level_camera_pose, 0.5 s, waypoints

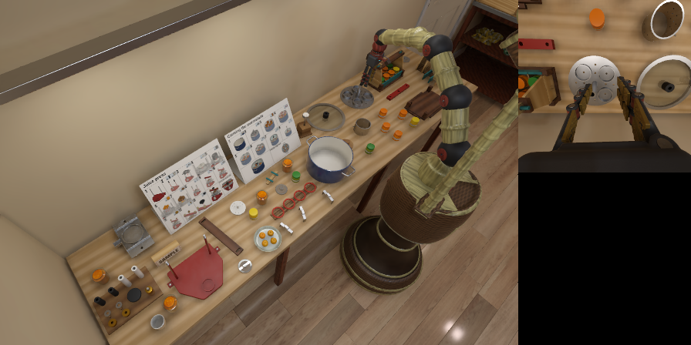R 654 1243 1550, 0 100 -2, -73 -1 -69, 53. Base. Camera 1435, 0 82 57, 100 0 0
R664811638500600498427499431053 B500500500

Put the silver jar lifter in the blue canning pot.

R662821654500600500427500431044
